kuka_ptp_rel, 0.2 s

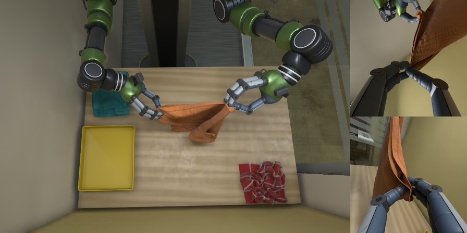R joints 0 -11 113 61 -93 -5, 486 -21 383, 65 73 -21, 71 -48 52, 0, tips 0 -7 146, 12 4 147, -12 5 148. L joints 26 0 128 50 -89 -103, 502 180 540, 34 -93 -10, 67 32 -67, 0, tips 0 3 141, 12 -7 145, -12 -5 144. Torso joints 841. Base. Camera 662 23 1093, -22 2 -97, 2 100 1

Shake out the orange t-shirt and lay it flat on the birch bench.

; hold
